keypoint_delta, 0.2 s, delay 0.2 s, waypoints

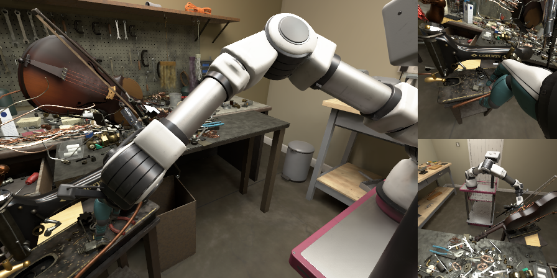R -231 367 327, -32 94 -14, -39 0 92, 22, tips 15 21 125, 15 72 125, 7 43 74, -10 40 66. Camera 556, 1 41 91, 100 -3 0

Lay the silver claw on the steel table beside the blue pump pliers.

R490525510502499496498499504t500500500i500501500m499500499r500500500
